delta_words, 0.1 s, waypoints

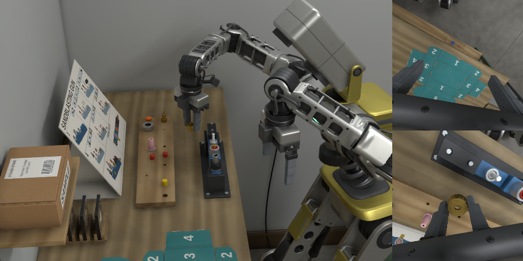R -44 1109 1738, -1 100 0, 67 1 -74, 32. L 162 889 1214, 0 100 0, 32 0 -95, 110. Camera 1244, -2 55 84, 100 3 0

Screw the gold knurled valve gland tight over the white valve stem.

R right 54 up 15 near 29 ccw 19 close 12 L down 1
